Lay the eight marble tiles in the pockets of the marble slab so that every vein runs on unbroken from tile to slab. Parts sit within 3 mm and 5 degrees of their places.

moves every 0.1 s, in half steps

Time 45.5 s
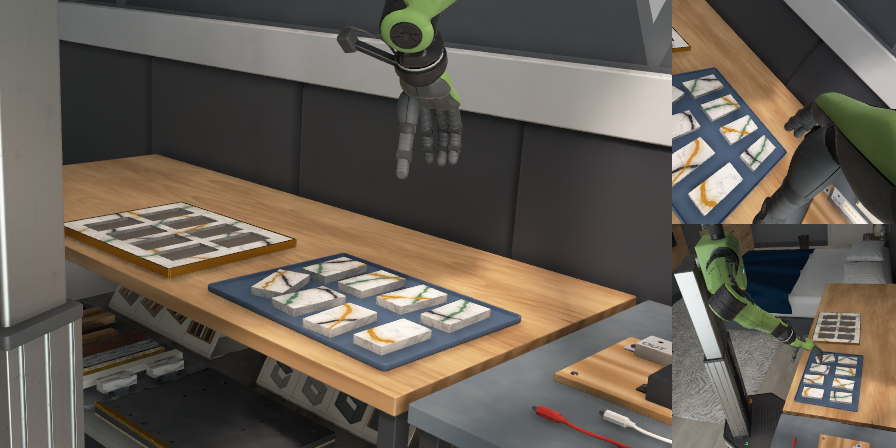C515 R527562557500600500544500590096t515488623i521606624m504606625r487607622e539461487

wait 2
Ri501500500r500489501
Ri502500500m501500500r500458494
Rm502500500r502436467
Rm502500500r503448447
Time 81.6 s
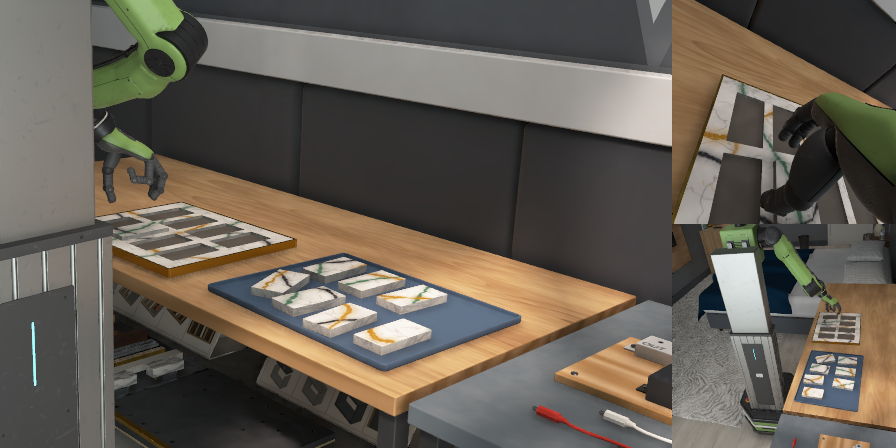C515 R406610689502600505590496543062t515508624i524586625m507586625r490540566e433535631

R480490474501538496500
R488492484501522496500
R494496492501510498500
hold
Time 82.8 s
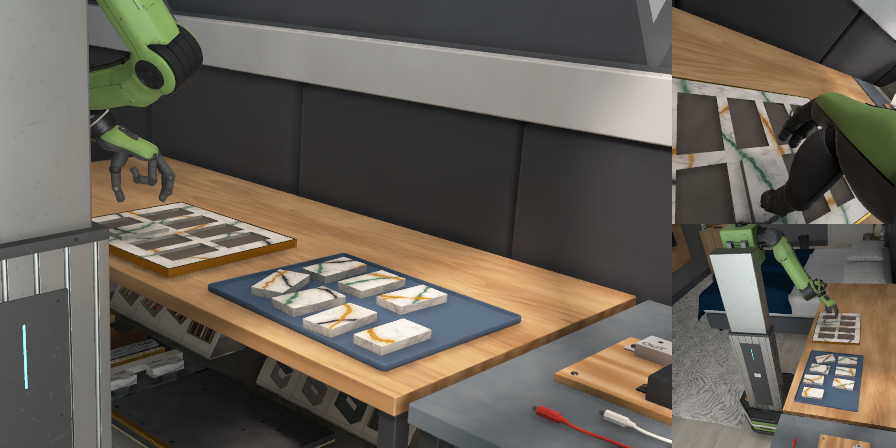C515 R414608680507600504599493510062t515508624i524586625m507585625r490540566e432539626

B500500446
R500500498500502500500 B500500439
B501500433
B500500429
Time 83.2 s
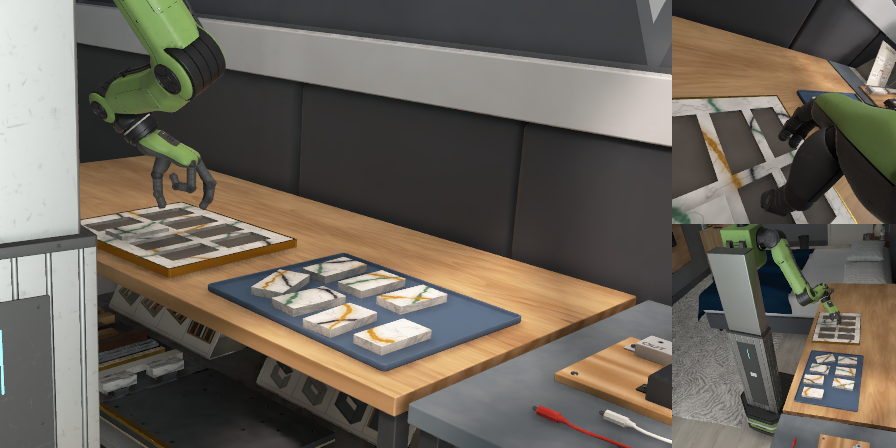C515 R436608670508600503599493490062t515508624i524586625m507585625r490540566e443539614

B500500426
B500500422
B500500420
B499500419
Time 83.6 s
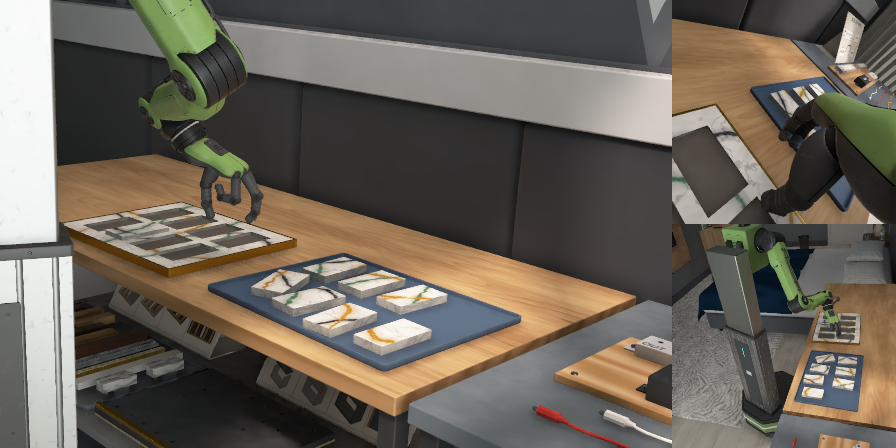C515 R459608652508600501594493467062t515508624i524586625m507585625r490540566e452539596

B500500419
B500500419
B500500422
B500500426
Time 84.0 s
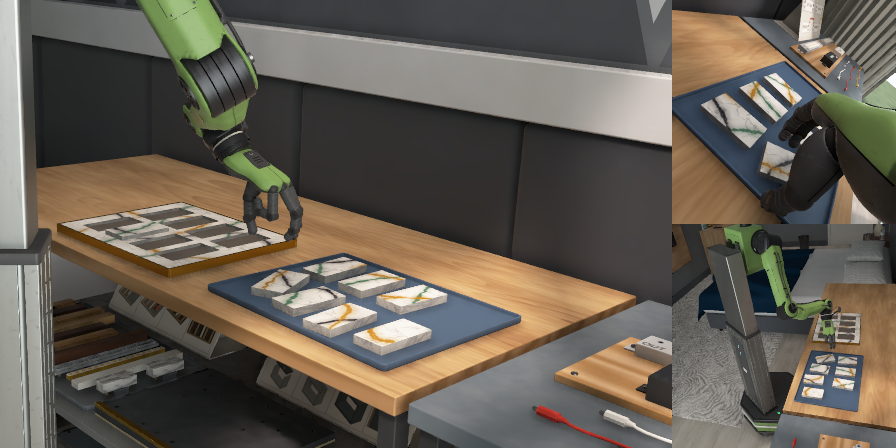C515 R478608628508600499584493446062t515508624i524586625m507585625r490540566e458539575

B500500431
B500500436
B500500443
B500500450
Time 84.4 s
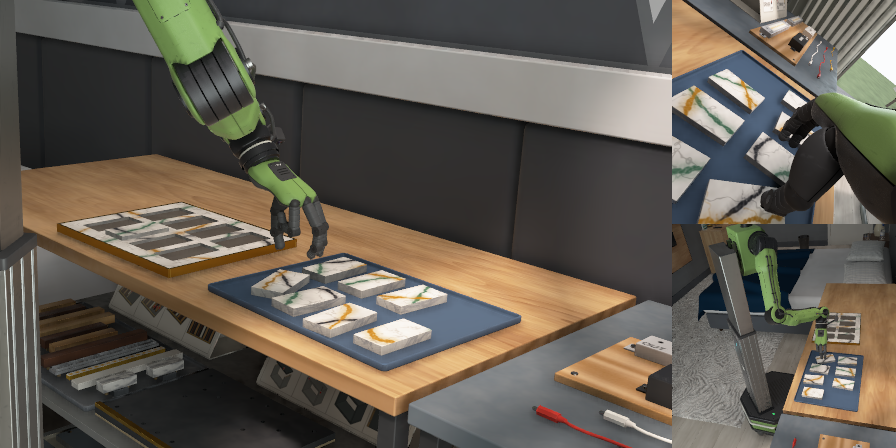C515 R488608608508600498572493431062t515508624i524586625m507585625r490540566e459539558

B500500459
B500500468
R501498502 B500500477
B500500485
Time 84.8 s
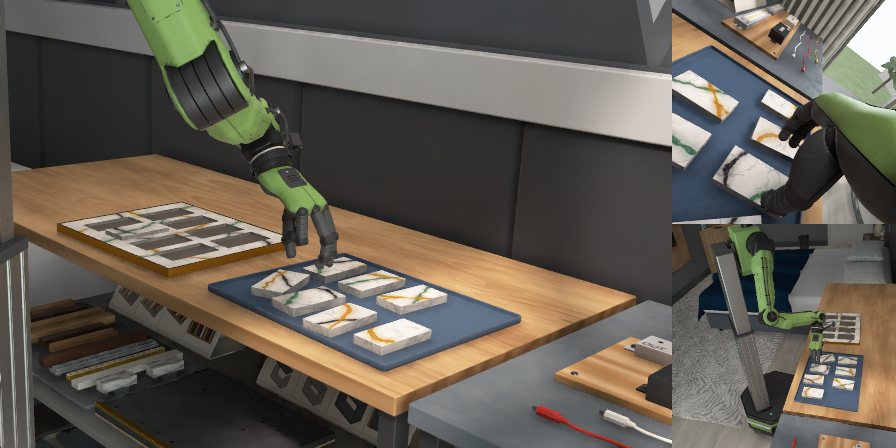C515 R492608597508600497566493425062t515508624i524586625m507585625r490540566e458539549

R500498503
hold
hold
hold
hold
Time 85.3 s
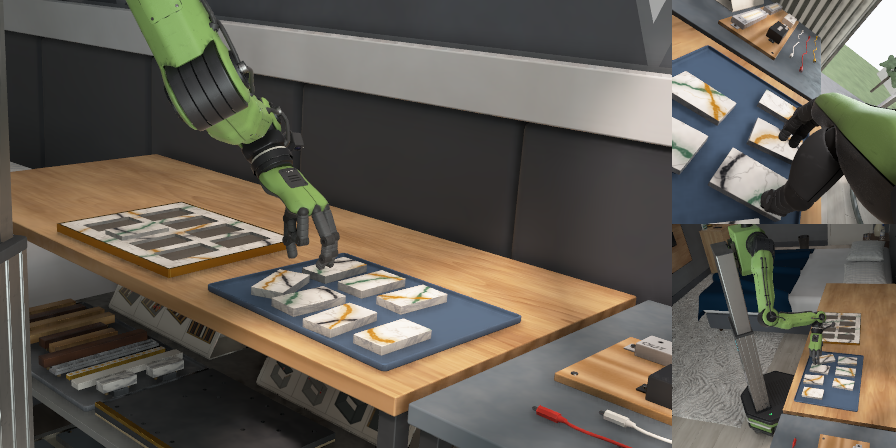C515 R492608597508600497565493424062t515508624i524586625m507585625r490540566e458539549

R500502500
R503516500501500501500
R506532503501502504500
R507546504501502504500
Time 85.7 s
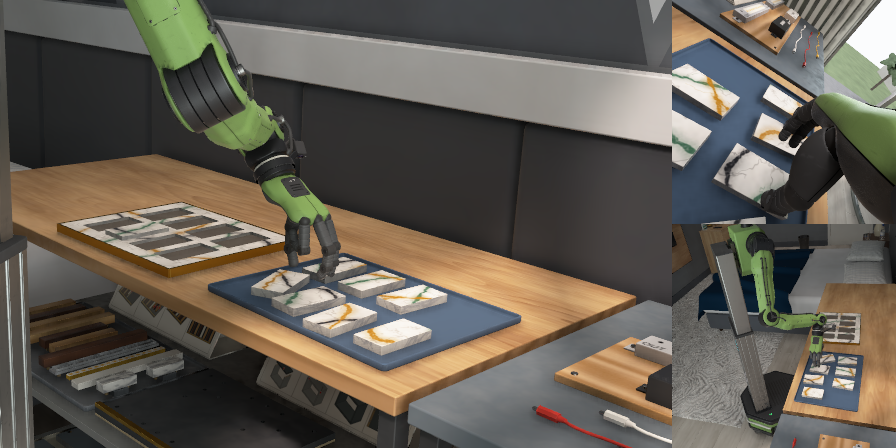C515 R493613597506600497565494424062t515508624i524586625m507585625r490540566e457540550

R507550504503502506500
R504544501503500506500
R501534501501500504500
R501526499503500503500
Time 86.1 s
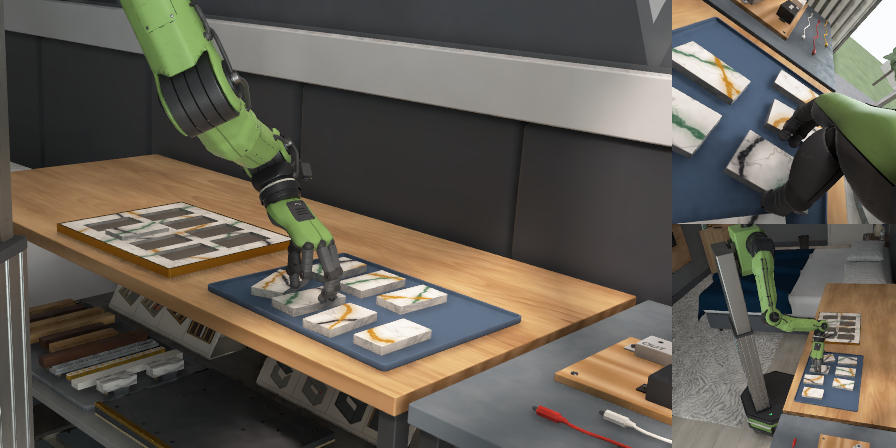C515 R493622598502600499564498424062t515508624i524586625m507585625r490540566e455542554

R500520500
R500510500501500501500
hold
R500500500
hold
Rt500505500i500495500m500496500
